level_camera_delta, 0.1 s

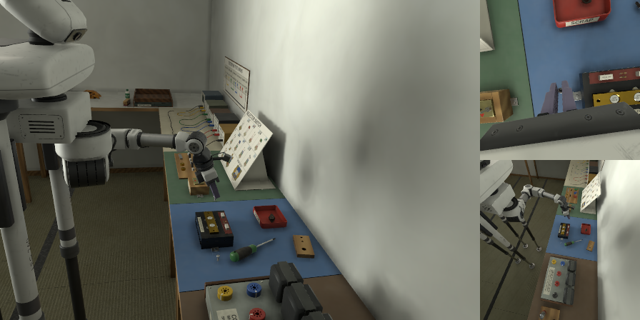R -49 623 1212, 34 93 11, 33 0 -95, 10. Base. Camera 709, 2 37 93, 100 -7 0

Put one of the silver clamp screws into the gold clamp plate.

R492485457500500500491 B500500500
